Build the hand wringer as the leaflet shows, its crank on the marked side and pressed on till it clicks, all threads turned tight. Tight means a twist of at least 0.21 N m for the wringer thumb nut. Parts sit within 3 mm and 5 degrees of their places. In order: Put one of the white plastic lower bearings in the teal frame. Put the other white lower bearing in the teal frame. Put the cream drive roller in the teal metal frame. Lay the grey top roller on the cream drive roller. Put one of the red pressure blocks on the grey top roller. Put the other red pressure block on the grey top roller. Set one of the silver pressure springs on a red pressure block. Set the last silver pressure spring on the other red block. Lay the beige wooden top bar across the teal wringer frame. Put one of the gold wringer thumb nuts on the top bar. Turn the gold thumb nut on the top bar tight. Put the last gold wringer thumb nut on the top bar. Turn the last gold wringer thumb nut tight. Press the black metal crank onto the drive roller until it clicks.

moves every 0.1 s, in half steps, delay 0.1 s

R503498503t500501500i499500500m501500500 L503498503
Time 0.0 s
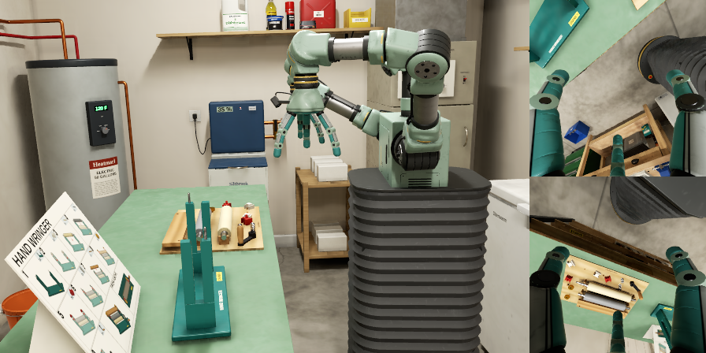C513 R523560658500600500492500400142t500418647i571541647m429541647e534521724 L520551551500600500508500600142t500582647i571459647m429459647e588496533

Rt500509500i492496500m508496500 L512516502
Rt500512500i490494500m510494500 L524546502
Rt500511500i491494500m509494500 L537572499
Rt500508499i491495499m509495499 L545588498
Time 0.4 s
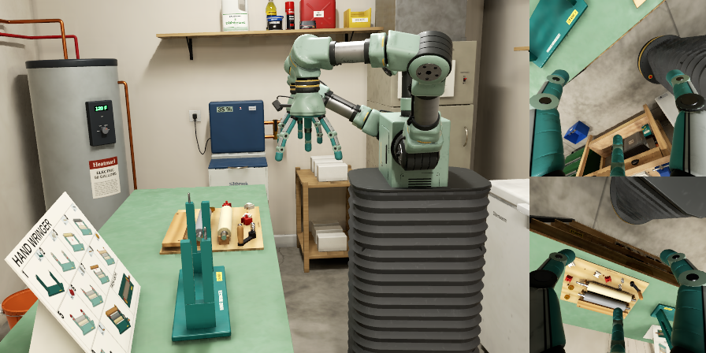C513 R523560658500600500492500400124t500430647i561535647m439535647e534521724 L522556551500600500508500600142t500582647i571459647m429459647e590499530

Rt500506500i491495500m509495500 L548594498
Rt500505500i491495500m509495500 L548596498
Rt500506500i490494500m510494500 L540578502
Rt500507500i490494500m510494500 L526550503
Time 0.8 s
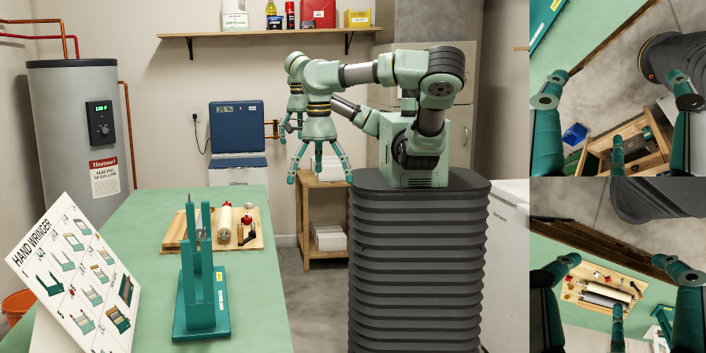C513 R523560658500600500492500400103t500437647i550529647m450529647e534521724 L529571550500600500508500600142t500582647i571459647m429459647e594507522

Rt500508500i490494500m510494500
Rt500508500i490494500m510494500
Rt500508500i490494500m510494500
Rt500508500i490494500m510494500
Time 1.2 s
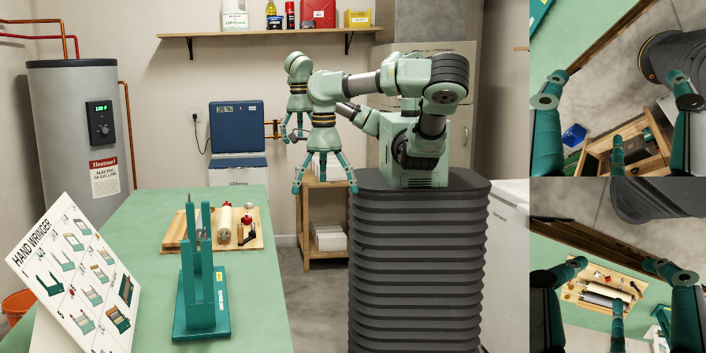C513 R523560658500600500492500400081t500446647i540523647m460523647e534521724 L531574551500600500508500600142t500582647i571459647m429459647e594509520

Rt500508500i489494500m511494500
Rt500511500i495497500m505497500
Rt500512500i495497500m505497500
R505496504t500512500i497498500m503498500 L504494501
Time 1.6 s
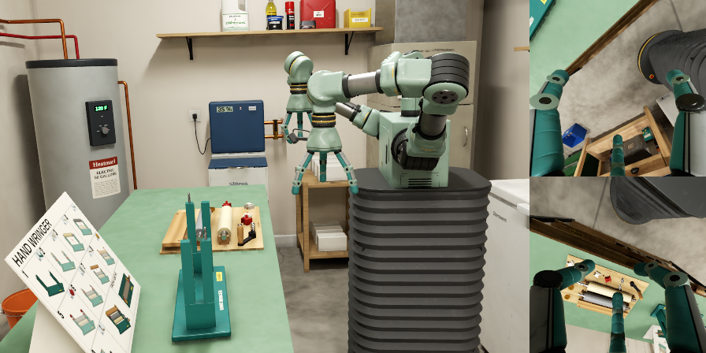C513 R523560658500600500492500400057t500459647i530517647m470517647e534521724 L531574550500600500508500600142t500582647i571459647m429459647e594509520

Rt500503499i494497498m506497498 L506494502
Rt500513496i481489492m519489492
Rt500503499i497498499m503498499
Rt500514497i487493495m513493495
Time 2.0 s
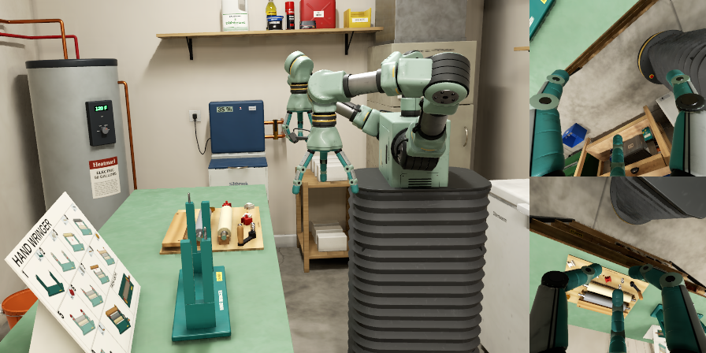C513 R523560658500600500492500400033t500469645i519511643m481511643e534521724 L531574550500600500508500600142t500582647i571459647m429459647e595509520

Rt500498502i510506504m490506504
hold
R503496503 L502496501
R503492503e498494499 L502490501e493496499
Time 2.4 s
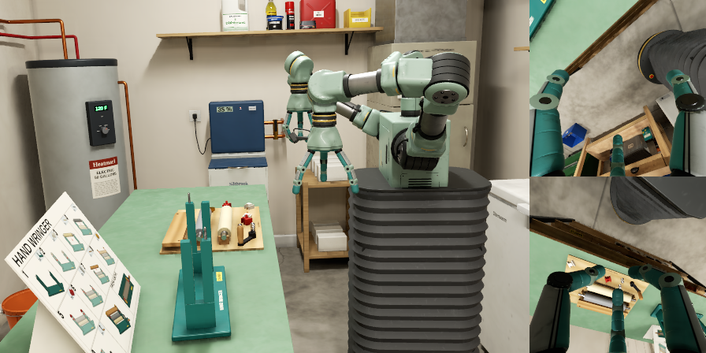C513 R523560658500600500492500400041t500470646i524514646m476514646e534521724 L531574550500600500508500600142t500582647i571459647m429459647e595509520

R504480501e498484499 L502480501e493486499
R503466503e498470499 L503466503e494472498
R503452503e498456499 L503452503e494456501
R503440503e501444498 L503438503e496444502
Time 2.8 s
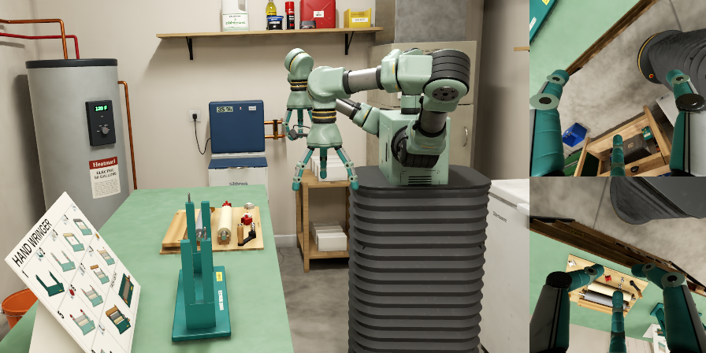C513 R523556658500600500492500400046t500469646i527516647m473516647e534517724 L531570550500600500508500600142t500582647i571459647m429459647e595506520

R503430503e503436497 L503428503e498436506
R503432503e503438497 L503430503e496436505
R503436503e500440497 L503434503e496438502
R502436501e500440497 L503436503e496438502
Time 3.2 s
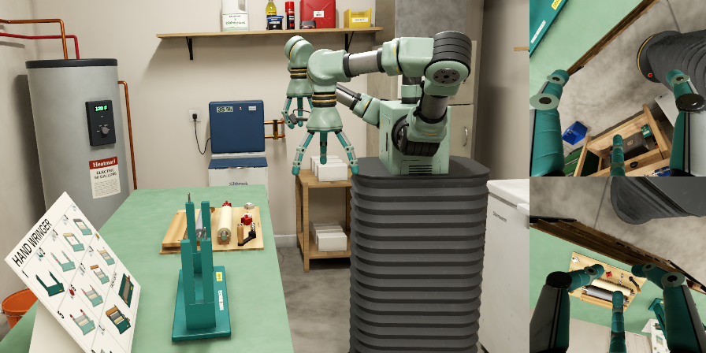C513 R523545658500600500492500400046t500469646i527516647m473516647e534507724 L531559551500600500508500600142t500582647i571459647m429459647e595496521

R502438501e498442499 L502438501e494440501
R502438501e498442499 L502438501e494440501
R503440503e498442499 L503438503e494440501
R504438501e498440499 L503438503e494440501
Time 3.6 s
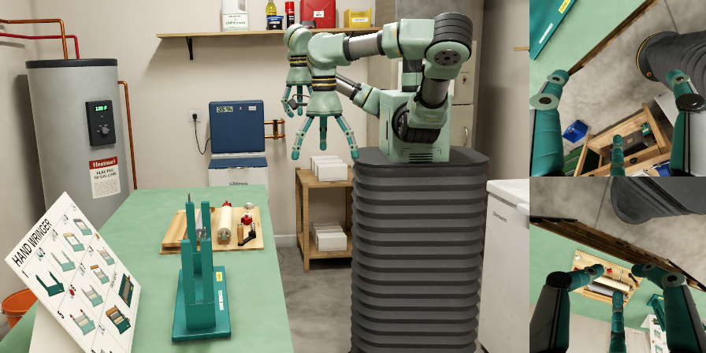C513 R523536658500600500492500400046t500469646i527516647m473516647e534498724 L531550550500600500508500600142t500582647i571459647m429459647e595487521

R503438503e498440499 L503438503e494440501
R503438503e498442499 L503438503e494440501
R503438503e498442499 L503438503e494440501
R503440503e498442499 L503438503e494440501
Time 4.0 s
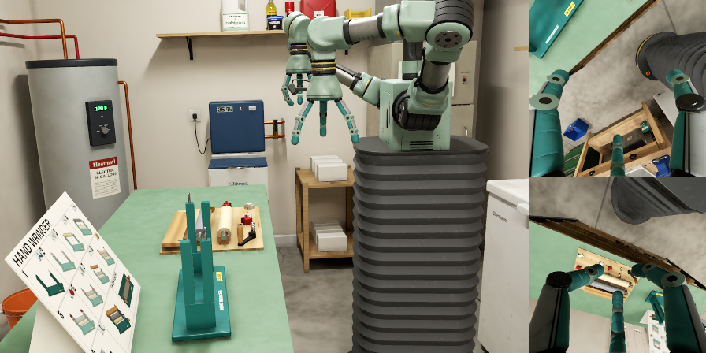C513 R523527658500600500492500400046t500469646i527516647m473516647e534489724 L531541551500600500508500600142t500582647i571459647m429459647e595477521

R503442503e498444499 L503440503e494442501
R503444503e498446499 L503442503e494444501
R503446503e498448499 L503444503e494446501
R503450503e496452499 L503450503e494450498
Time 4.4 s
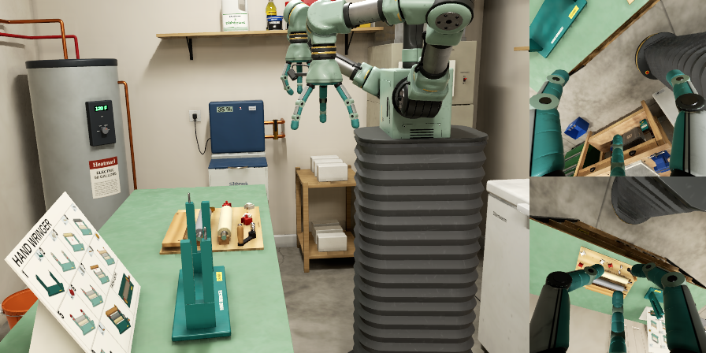C513 R523519658500600500492500400046t500469646i527516647m473516647e534482724 L531533551500600500508500600142t500582647i571459647m429459647e595471521

R503460503e494460501 L503460503e491456495
R503474503 L504474501e493470497
hold
hold
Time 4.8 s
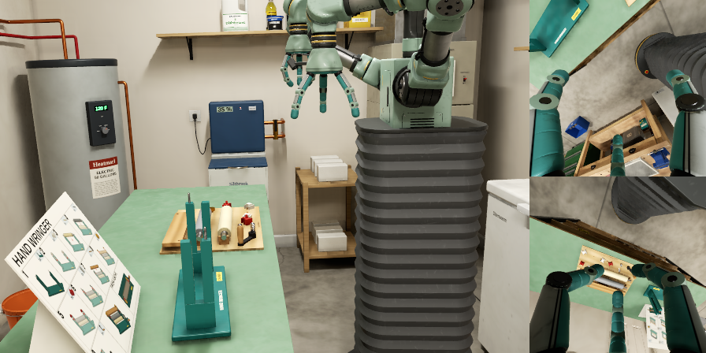C513 R523513658500600500492500400046t500469646i527516647m473516647e534475724 L531527551500600500508500600142t500582647i571459647m429459647e595464520

hold
hold
L503494503
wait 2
R493510505
R481530508
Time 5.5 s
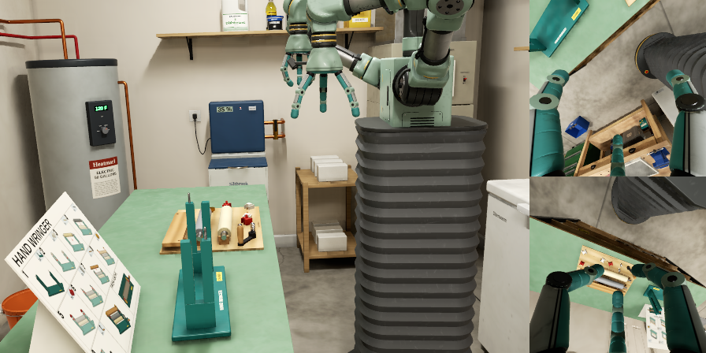C513 R523513658500600500492500400046t500469646i527516647m473516647e534475724 L531527550500600500508500600142t500582647i571459647m429459647e595463520

R461562513500502500500
R446592516500504500500
R434618518
R430636520499504502500
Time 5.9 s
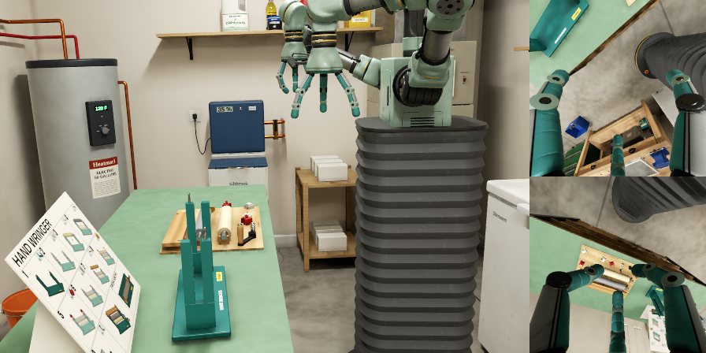C513 R518521659500600500491500400046t500469646i527516647m473516647e532480726 L531527550500600500508500600142t500582647i571459647m429459647e595463520

R428644522499504502500
R428648522499504502500
R428650522
R428650522500504503500
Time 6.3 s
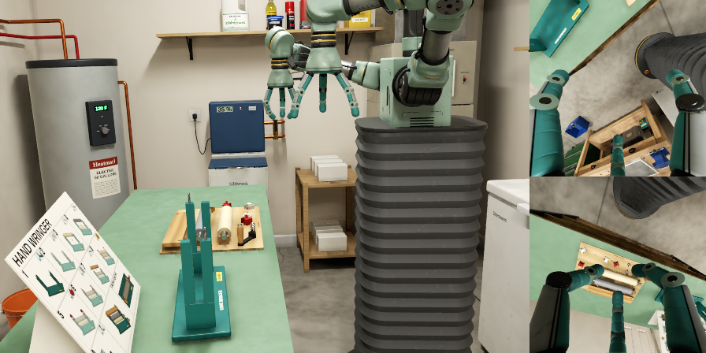C513 R505546662501600500489500401046t500469646i527516647m473516647e526498729 L531527550500600500508500600142t500582647i571459647m429459647e595463520

R427650520500504503500
R427650520500504503500
R427650520500504500500
R428652522500504500500
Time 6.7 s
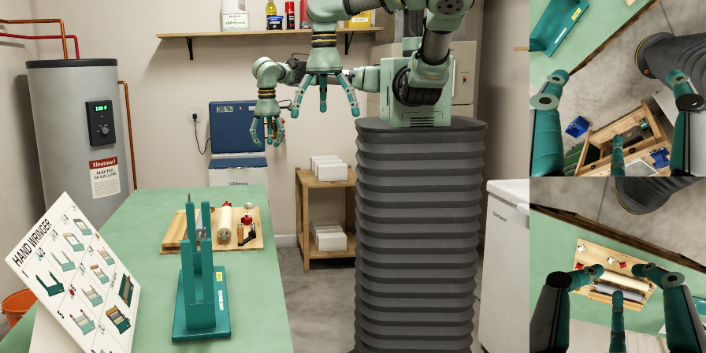C513 R495566664500600500487500401046t500469646i527516647m473516647e525510729 L531527550500600500508500600142t500582647i571459647m429459647e595463520

R428650522499504502500
R431652521500504503500
R439644518500504503500
R453636513
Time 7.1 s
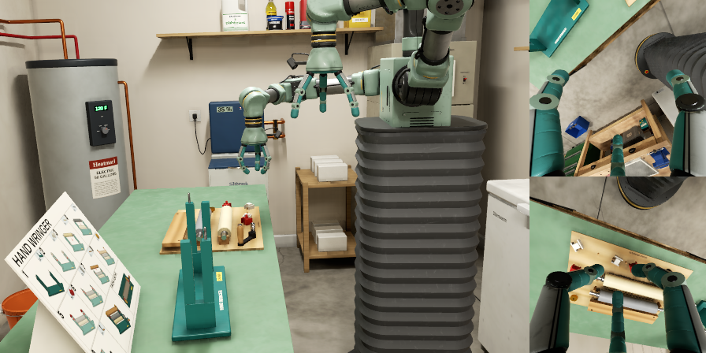C513 R483590667501600500485500401046t500469646i527516647m473516647e524525725 L531527550500600500508500600142t500582647i571459647m429459647e595463520

R470612509
R484586507
R493556505
R499532504
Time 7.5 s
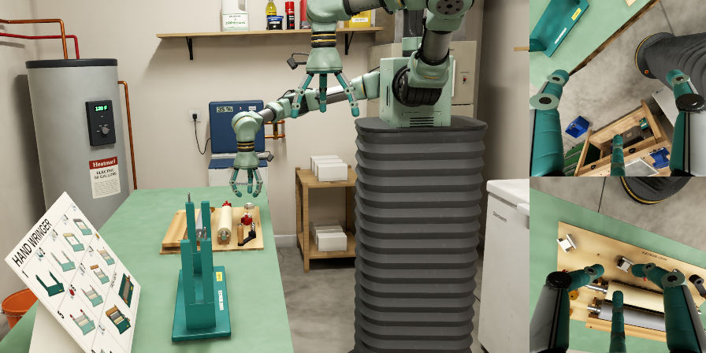C513 R476611669500600500484500401046t500469646i527516647m473516647e525538719 L531527550500600500508500600142t500582647i571459647m429459647e595463520

R502514501
hold
hold
hold
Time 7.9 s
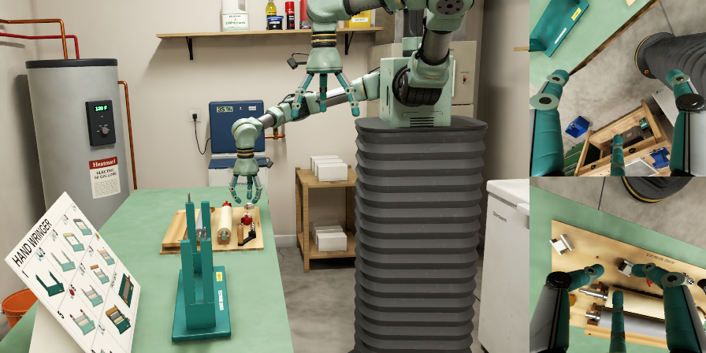C513 R476614669500600500484500401046t500469646i527516647m473516647e525539718 L531527550500600500508500600142t500582647i571459647m429459647e595463520

R504516501500502500500
R506536502
R506554502500504500500
R506558502
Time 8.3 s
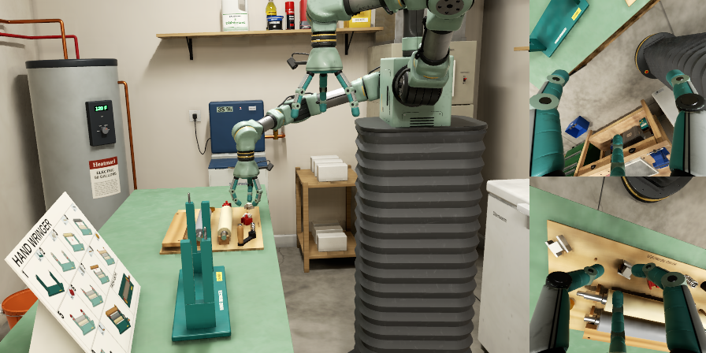C513 R476619669500600500483500401046t500469646i527516647m473516647e525542717 L531527550500600500508500600142t500582647i571459647m429459647e595463520

R506552502
R506544502t500504500i497498500m503498500
R504532501t500512500i490494500m510494500
R503520503t500509500i492495500m508495500
